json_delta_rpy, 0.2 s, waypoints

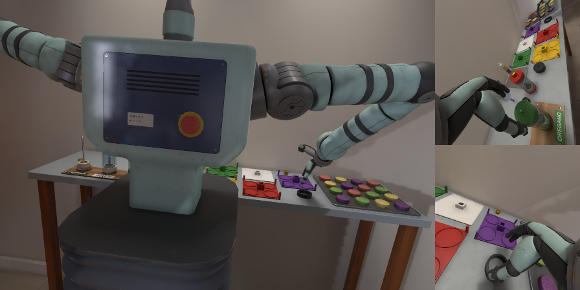R 390 -413 922, 13 30 -95, 94 -34 2, 68, tips 13 -1 104, 20 80 105, 6 79 105. L 368 257 1047, 0 0 -100, -76 64 0, 68, tips 13 1 104, 20 -80 106, 5 -80 105. Base. Camera -522 -148 1244, 97 8 -24, 11 -99 8

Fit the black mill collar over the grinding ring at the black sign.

{"right": {"position": {"x": 1.7, "y": -13.2, "z": -20.6}, "rotation": {"roll": 2.3, "pitch": 0.1, "yaw": -7.2}, "grip": 0.84, "thumb": {"thumb_x": 0.1, "thumb_y": 0.4, "thumb_z": 0.0}, "index": {"index_x": 0.0, "index_y": 0.2, "index_z": 0.0}, "middle": {"middle_x": -0.1, "middle_y": -0.1, "middle_z": -0.1}}, "left": {"position": {"x": 0.0, "y": 0.1, "z": 0.0}, "thumb": {"thumb_x": -0.2, "thumb_y": 0.0, "thumb_z": 0.0}, "index": {"index_x": -0.1, "index_y": 0.1, "index_z": 0.0}, "middle": {"middle_x": 0.0, "middle_y": -0.2, "middle_z": 0.0}}, "base": {"forward": 0.0, "left": -0.1, "turn_left": 0.0}}
